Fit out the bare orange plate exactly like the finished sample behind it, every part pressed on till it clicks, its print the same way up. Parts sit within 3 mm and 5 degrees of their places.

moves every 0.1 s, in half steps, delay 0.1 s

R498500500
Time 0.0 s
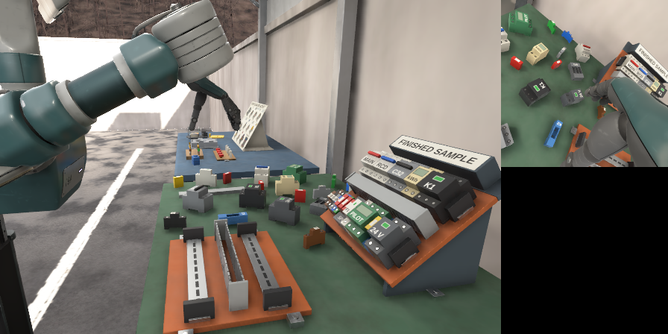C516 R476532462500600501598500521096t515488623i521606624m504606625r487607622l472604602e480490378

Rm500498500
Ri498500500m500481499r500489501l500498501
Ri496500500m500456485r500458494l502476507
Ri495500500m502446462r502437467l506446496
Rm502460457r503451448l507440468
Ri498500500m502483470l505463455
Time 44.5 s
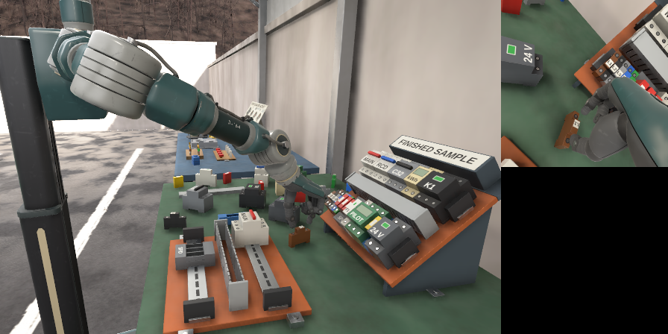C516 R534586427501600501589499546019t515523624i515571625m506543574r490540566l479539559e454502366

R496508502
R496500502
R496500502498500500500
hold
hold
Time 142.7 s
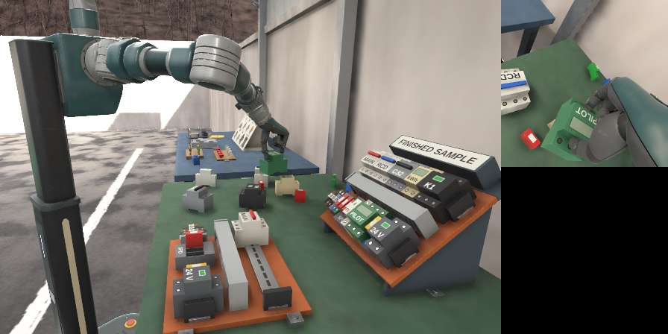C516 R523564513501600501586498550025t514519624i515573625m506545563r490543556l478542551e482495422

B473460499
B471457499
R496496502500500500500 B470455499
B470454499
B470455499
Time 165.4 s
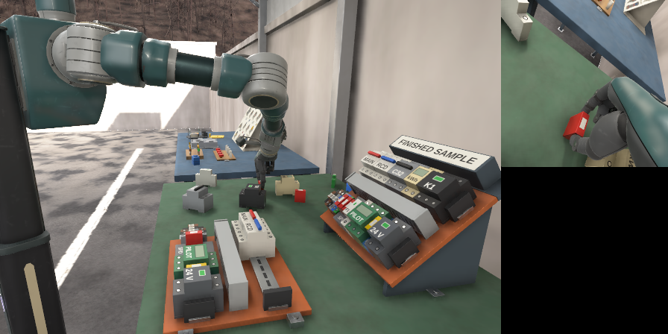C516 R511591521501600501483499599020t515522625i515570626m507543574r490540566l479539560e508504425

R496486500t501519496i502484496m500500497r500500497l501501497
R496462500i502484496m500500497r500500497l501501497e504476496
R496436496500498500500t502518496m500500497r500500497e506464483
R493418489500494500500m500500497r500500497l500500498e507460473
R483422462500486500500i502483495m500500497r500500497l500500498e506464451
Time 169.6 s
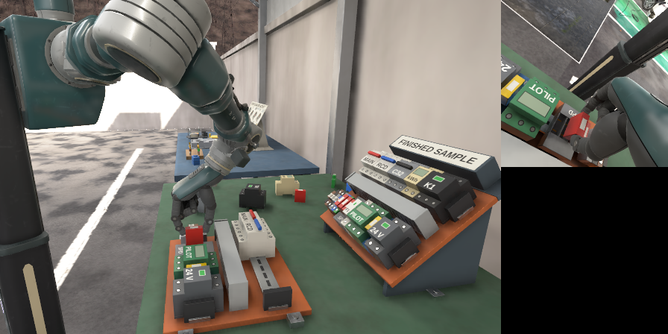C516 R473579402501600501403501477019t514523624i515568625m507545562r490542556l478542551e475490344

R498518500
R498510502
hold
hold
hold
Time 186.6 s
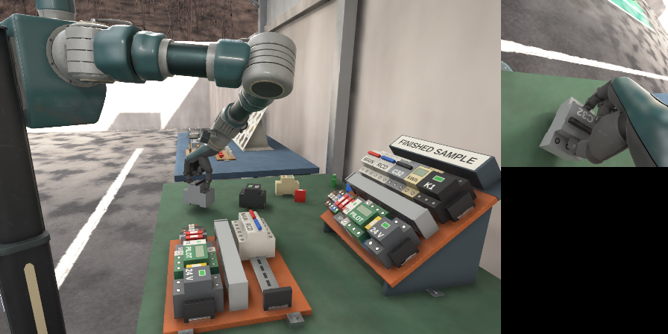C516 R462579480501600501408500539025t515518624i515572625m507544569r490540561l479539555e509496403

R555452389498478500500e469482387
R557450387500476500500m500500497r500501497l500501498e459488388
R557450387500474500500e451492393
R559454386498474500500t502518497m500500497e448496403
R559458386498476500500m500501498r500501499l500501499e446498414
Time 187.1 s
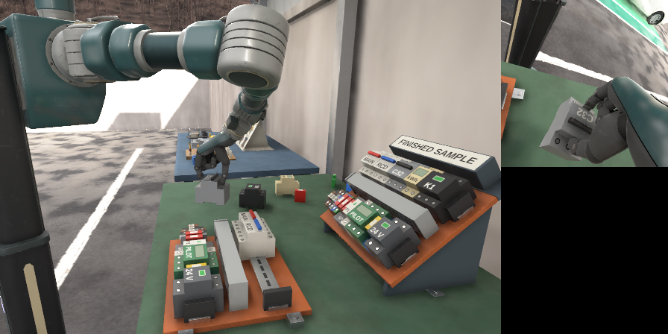C516 R477566452501600502402500520025t515518624i516572625m507544565r490541557l479540552e500492373

R556468393498478500500
R552480397498478498500
R556490393496476498500r499501499
R561496384496474498500
R562498378498474498500e455510461
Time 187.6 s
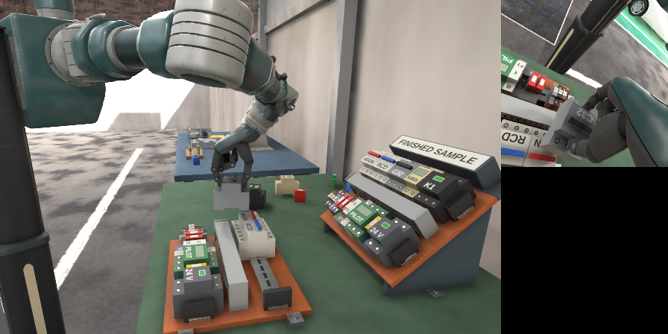C516 R493560423501600502400501499026t516518624i516572625m507545563r490542556l478541551e487493355

R561500382498476500500e462512466
R549510404498480500500
R536526429498484498500
R518556462
R505578487
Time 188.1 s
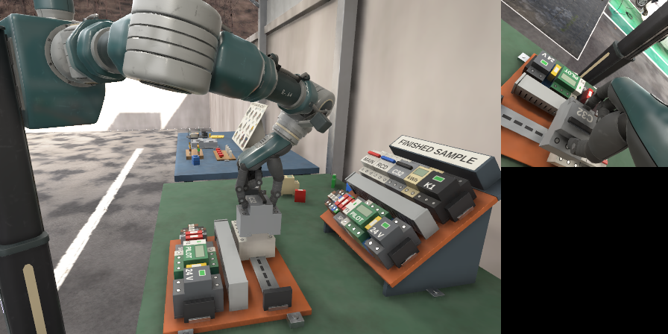C516 R507562397500600502402501480026t516518624i516572625m507545563r489542556l478541551e479494347

R500576498
R498558500
R498530498
hold
hold
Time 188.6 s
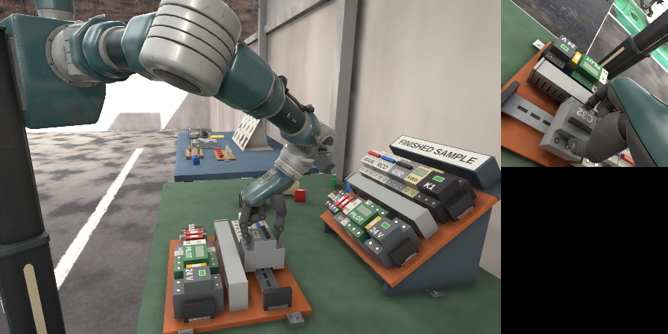C516 R508579395501600501402501479026t516518624i516572625m507545563r489542556l478541551e483493351

hold
hold
hold
R495504513
R494512521
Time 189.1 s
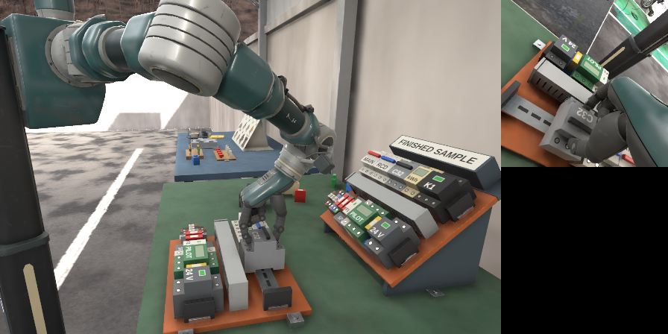C516 R508579395501600501402501479026t516518624i516572625m507545563r489542556l478541551e483493351

R494522517
R497526506
R496530498500500500500
R498534496
R500536496
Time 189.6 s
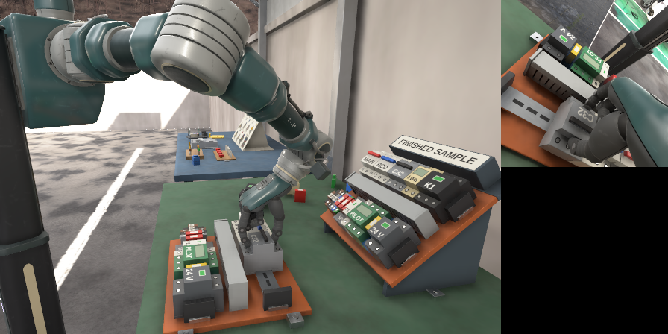C516 R507583398501600501402501479026t516517624i516571625m507545563r489542556l478541551e486493354

R502532496
R502524498
R502514498
R500502500
R500494500
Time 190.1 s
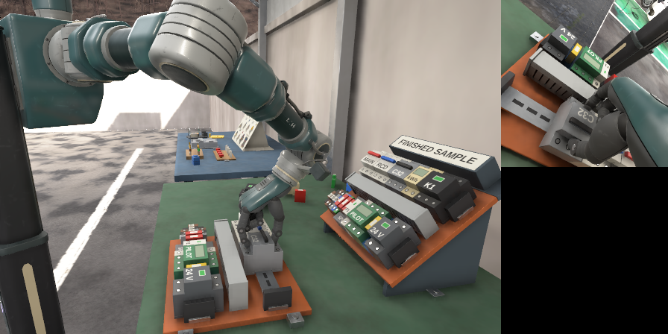C516 R507583398501600501402501479026t515517624i515572625m507545563r489542556l478541551e486494354

R498494500
Rt501516497i502481496r500501500l500501500
R496496500
hold
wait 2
Rt500508499i501490498
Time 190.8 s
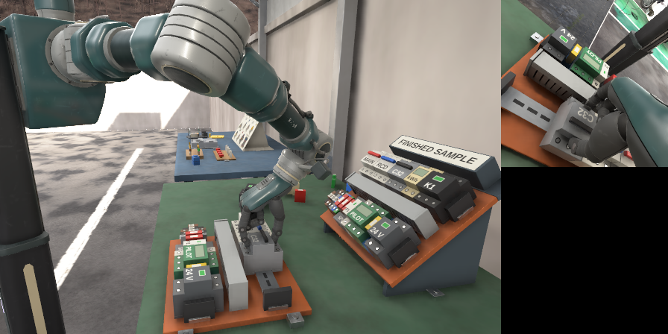C516 R508582398501600501402501479026t515518624i515573625m507545563r490543556l478542551e486494353

R498496500t500501500i500501500
R498494500t500499500
R498490502t500499500i500501500
R498474502t500498500i500501500
R503456508500506500500t500497500i500502500
R518450530500518500500t500494500i500507500m500499504r500498503l501498502
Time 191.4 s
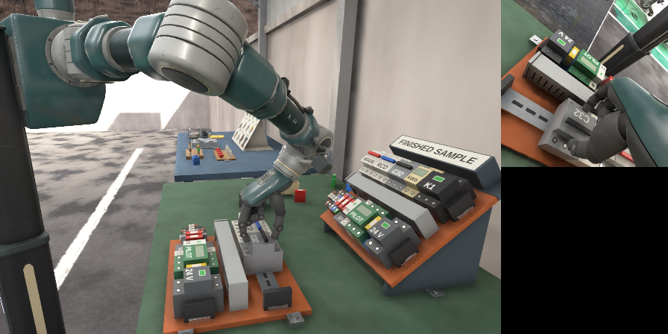C516 R508579398501600501402501479030t515516625i515576626m507545563r490543556l478542551e485493353

R533454557500534500500t500496500m500499506r500497504l500499502
R552458583500548500500i500504500m500500506r500498506l500499504
R564462597500560500500m500500506l500499503
R569464605500564500500m500500505r500499503l501498504
R567464605500566500500r500500502l501499504
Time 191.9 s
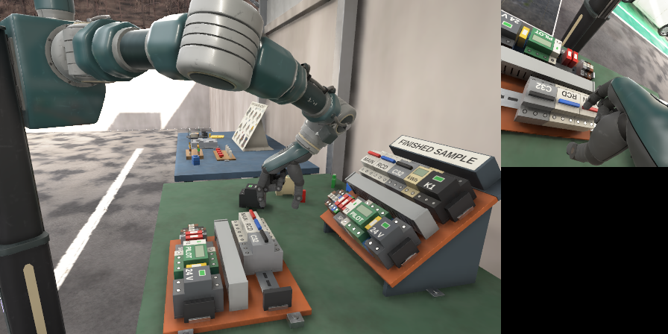C516 R520567417500600501402500519037t515511625i514582626m507544571r490540563l478540556e491493359

R567464605500566500500m500500502r500500502l501499503
R567464605502564498500r500500502
R567464605502564498500r500500502
R564464603500564498500l500500501
R562468597500562498500
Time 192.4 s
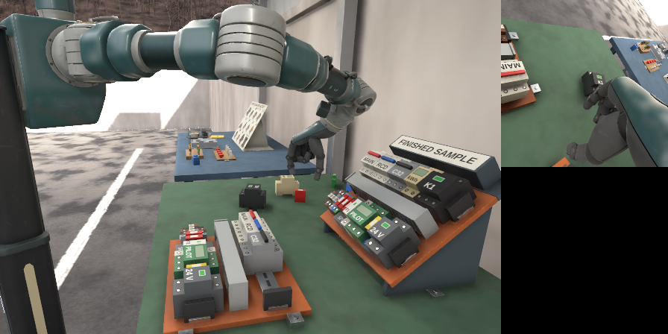C516 R538557444500600501429499570037t515511625i514582626m507544574r490540566l479539559e500492373

R557476588500556498500
R547498573502548498500
R539526562502540498500
R542554564500542498500
R549570575500548498500e523496578
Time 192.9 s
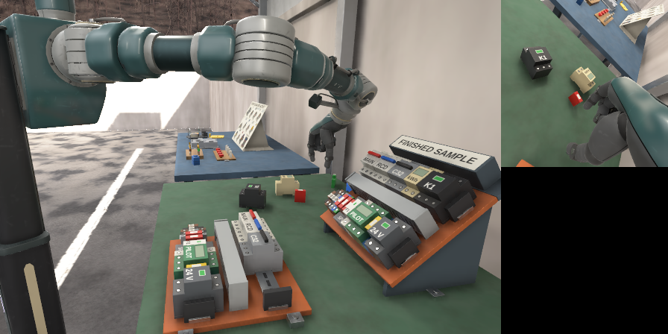C516 R552557465499600501466498594037t515511625i514582626m507544574r490540566l478539560e506493386

R552578581500550496500e521496590
R551570575500548496500e514516587
R535560556500538498500e508538568
R524540535500526496500e501534542
R510520515500514496500
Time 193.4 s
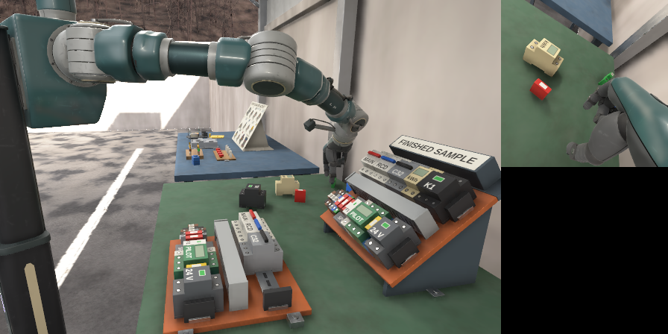C516 R565575485500600501507499600037t515511625i514582626m507544574r490540566l478539560e510498407

hold
R496500498
hold
hold
hold
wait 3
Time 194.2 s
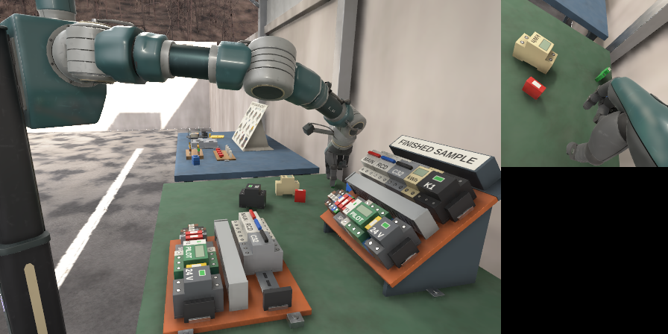C516 R565576485500600501509499600037t515511625i514582626m507544574r490540566l478539560e510498408

B503498502
B511492507
B522482515
R500502502 B533474523
B541468528
B545465530
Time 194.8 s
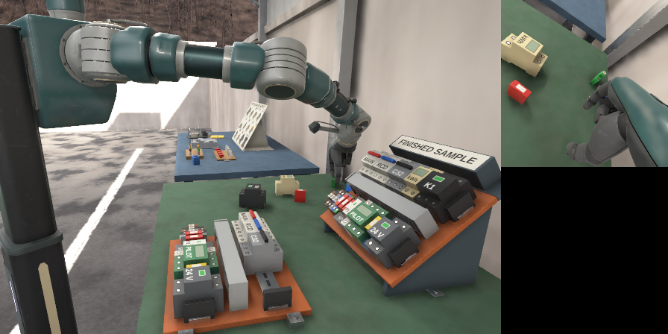C516 R572575493501600501505499600037t515511625i514582626m507544574r490540566l478539560e520499415

B544466530
B539470527
B531476522
B521484515
B509493507
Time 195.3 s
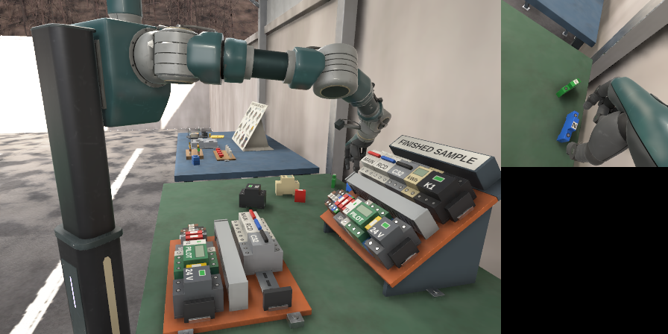C516 R592576517500600501495499600037t515511625i514582626m507544574r490540566l478539560e548498432

hold
hold
hold
hold
R502504502
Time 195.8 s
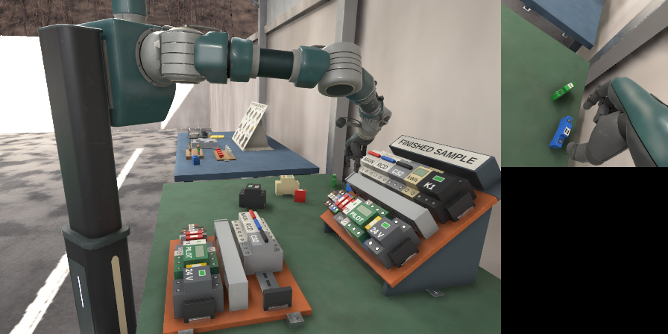C516 R593575519501600501494499600037t515511625i514582626m507544574r490540566l478539560e550498434

hold
hold
hold
hold
hold
